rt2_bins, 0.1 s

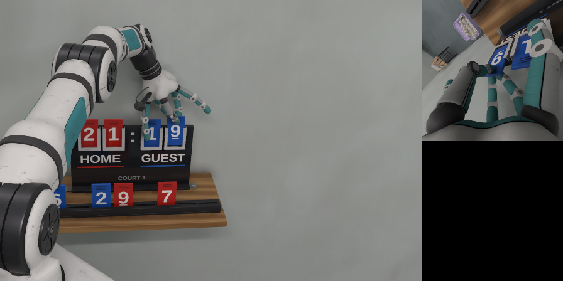R 802 302 228, 36 -29 -88, 69 72 5, 2, tips 0 -9 146, 89 -29 145, 6 7 146, -6 7 146, -91 -30 145. Base. Camera -264 -520 892, 74 48 -47, 58 -81 9

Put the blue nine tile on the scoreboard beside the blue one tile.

0 128 128 126 128 128 128 252 128 126 129 128 128 128 129 130 129 127 130 129 128 128 128 128 128 128
